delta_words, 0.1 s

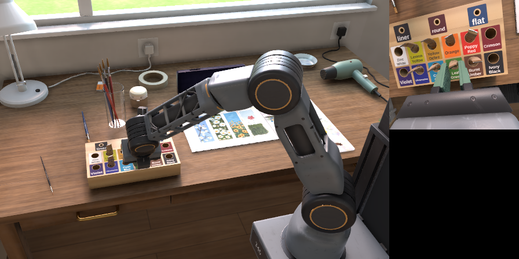R -130 726 814, -12 85 51, 97 -1 24, 20. Base. Camera 794, 2 61 79, 100 -3 0

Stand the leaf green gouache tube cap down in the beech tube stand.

R open 5 B500500500
